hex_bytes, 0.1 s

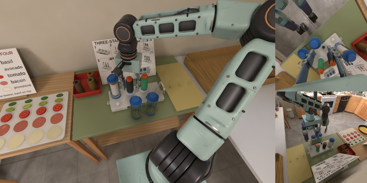R -35 473 404, 0 100 0, -98 0 19, 53. Base. Head -15 52. Camera 714, 0 78 62, 100 0 0

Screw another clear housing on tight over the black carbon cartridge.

83D7BB8238167F45819CC800800800800800
